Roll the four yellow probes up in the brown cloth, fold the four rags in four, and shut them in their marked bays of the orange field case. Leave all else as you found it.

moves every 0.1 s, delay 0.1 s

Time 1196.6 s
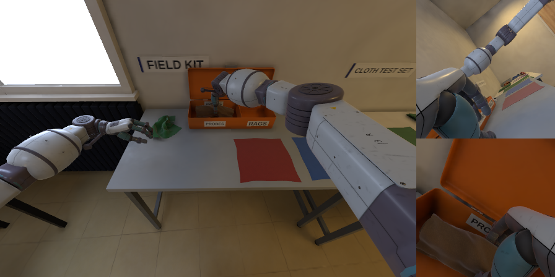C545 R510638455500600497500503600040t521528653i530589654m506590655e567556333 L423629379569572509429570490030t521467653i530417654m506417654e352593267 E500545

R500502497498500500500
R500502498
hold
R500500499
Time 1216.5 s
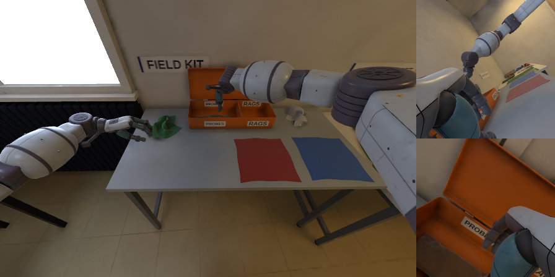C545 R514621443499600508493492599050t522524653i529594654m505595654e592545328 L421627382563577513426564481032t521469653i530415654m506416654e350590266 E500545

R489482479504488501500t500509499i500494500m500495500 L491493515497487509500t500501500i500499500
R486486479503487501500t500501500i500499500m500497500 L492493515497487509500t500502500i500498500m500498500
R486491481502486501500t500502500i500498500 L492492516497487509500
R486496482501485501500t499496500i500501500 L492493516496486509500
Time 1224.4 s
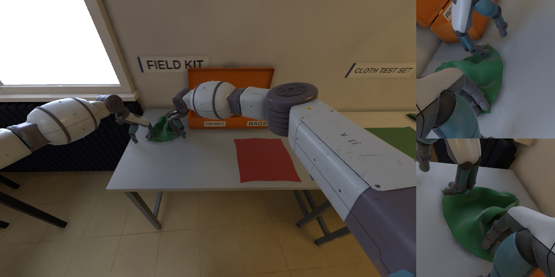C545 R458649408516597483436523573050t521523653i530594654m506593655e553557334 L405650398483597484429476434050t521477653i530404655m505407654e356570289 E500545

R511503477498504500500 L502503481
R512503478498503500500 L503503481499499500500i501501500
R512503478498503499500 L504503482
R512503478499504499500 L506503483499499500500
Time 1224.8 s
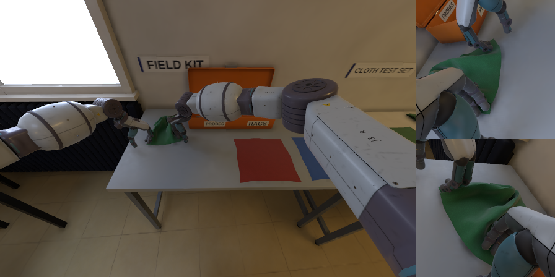C545 R462649398514597482440523577049t521523653i529593655m506593655e565554334 L407650390483597484430476433049t521477653i530407655m505407654e351569283 E500545

R512503478499504499500i501500500 L507502483
R513503478499503499500 L508502483
R514503479498503499500i501500499 L510503484499499501500
R515503480498503499500i500500499 L511503485
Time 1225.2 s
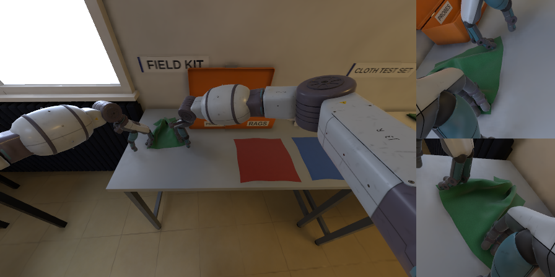C545 R467649391514597481444523579049t521523653i530593655m506593655e572552333 L410650384483597483431476432049t521477653i530407655m505407654e349568280 E500545

R516503481499503500500 L511502485500499500500i500499500
R517502481499503500500 L511502485500499500500
R517502481499503499500 L511503485499499500500
R516503481499503499500 L512502485499499500500
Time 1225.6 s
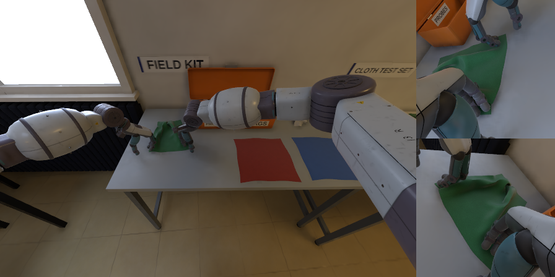C545 R473649383513597480447523582049t521523653i530593654m506593655e580551331 L414650379483597483432476431049t521477653i530408655m505407654e347568277 E500545

R516503481499503500500m500501500 L511502485i500498500
R517503481499503500500i500500501 L511501486
R517503481499503499500 L512491494501499500500
R516503481498503499500 L513495494
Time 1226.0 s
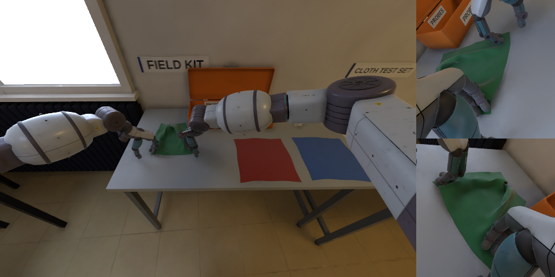C545 R479649376512597480451523584049t521523653i530593654m506593655e589551329 L419650373483597483433476430049t521477653i530407654m505407654e346568275 E500545

R517503481498504499500 L512509485499499500500
R516503481 L510519477498499501500i500501500
R516503481499503499500i500501500 L509511480499498501500
R514503483499503499500 L509508482
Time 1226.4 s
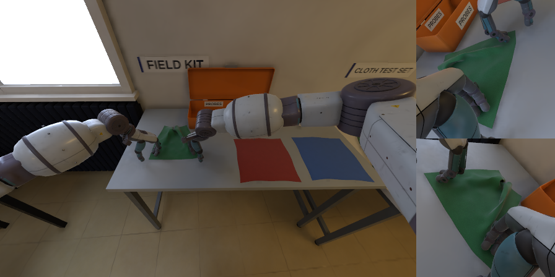C545 R486649369511597479454523586049t521523653i530592655m506594655e596551326 L423650369484597483433477429048t521477653i530409654m505407654e348583269 E500545

R513503486499503499500 L508506485i500497501
R510503490 L505504491
R507503494i499500500 L503504494i500496501m501499501
R504503497499501499500i499499500
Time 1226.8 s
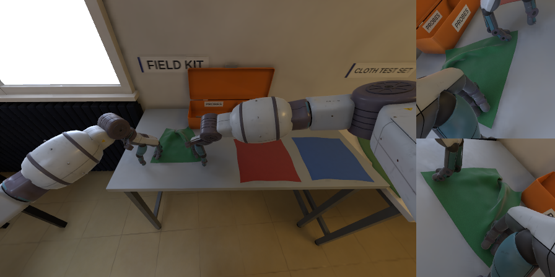C545 R490649364510597479457523587050t521523653i530594655m506594655e602551324 L426650364485597483435477428048t521477653i530408654m505407654e353599263 E500545

hold
L500505499
Ri499498500 Li501497501m499500500
L500505499499500501500
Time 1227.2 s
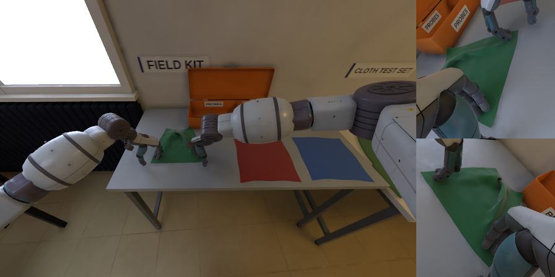C545 R490649363510597479458523587050t521523653i530594655m506594655e603551323 L427650363484597483435477428049t521477653i530407654m506407655e354601262 E500545

R503503498i499498500 L502504498
R506503496 L504504496
R510503493 L508504493499499501500
R513503491499501500500 L511503490
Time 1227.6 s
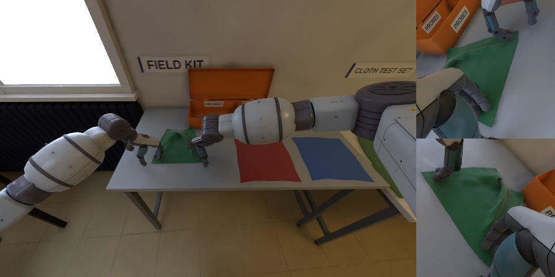C545 R492649362511597479458523587050t521523653i530593655m506594655e603551323 L428650362485597483435477428049t521477653i530406655m505407655e355603261 E500545

R516503488499502500500 L515504487499499501500
R518503486 L517503486499499502500
R519503484499502499500 L518503485i499500500
R519503484i500499500 L518503485499499502500
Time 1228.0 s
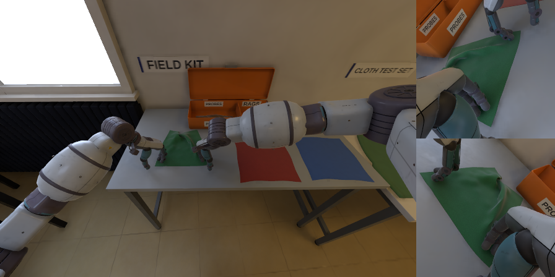C545 R498649357510597479459523588049t521523653i529593655m506594655e610551320 L434650357485597482436477426050t521477653i530405655m505407655e364617257 E500545

R520503484499502499500 L518503485i500500499
R520503484 L518503485499498501500i500501499
R520503484499502499500 L518503485
R519503485 L518502485499499501500
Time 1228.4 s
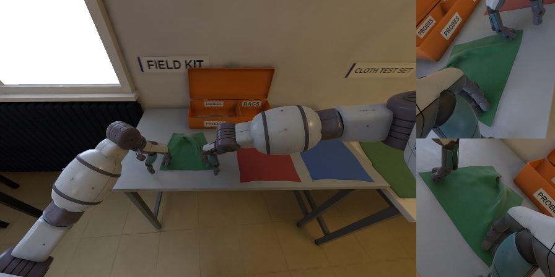C545 R505649351509597479461523589049t521523653i530593655m506594655e617552315 L441650351486597482438477425050t521477653i530406654m505407655e375629253 E500545

R519503484 L518502485499499502500i500501500
R519503484499502500500 L517502485500498501500
R519503483 L517503484i499502500
R518503482 L516502482500499501500i499502501m501500500
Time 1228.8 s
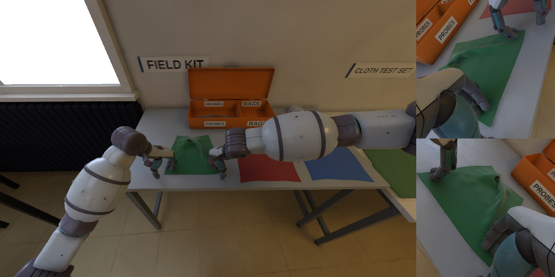C545 R513649344508597479463523590049t521523653i530593655m506593655e627553308 L449651344487597482440478423049t521477653i530407654m505407655e389641247 E500545

R515503480499501499500 L514502481499499501500
R513503479i500500499m500499500 L512502480499498501500
R512503478 L510502480
R511503478500500499500 L510503479500499501500i500501500
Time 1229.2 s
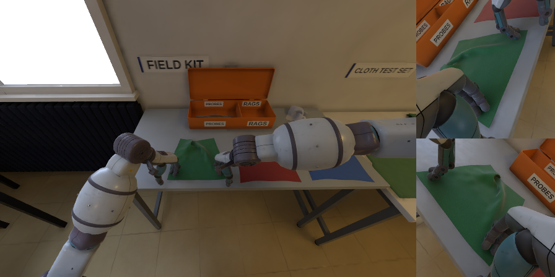C545 R518649337508597479463523590049t521523653i530593654m506593654e631553304 L453650337487597482442478422049t521477653i529407655m506407655e396646243 E500545

R510502478 L509502478500499501500
R509502478m500501500 L508502478500498501500i501501500
R508503480i499499501 L507502481
R507503483500500500500 L506502484499499501500i500501499
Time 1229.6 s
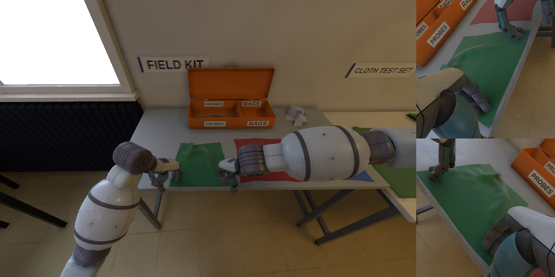C545 R521649328508598480463522590050t521523653i530594654m506593654e636555299 L457650329488598483443479420049t521477653i530407655m506407655e403650235 E500545

R506503487i499498501 L504502488
R505503491 L503502492
R503503495 L502502496
L501501499500500500500
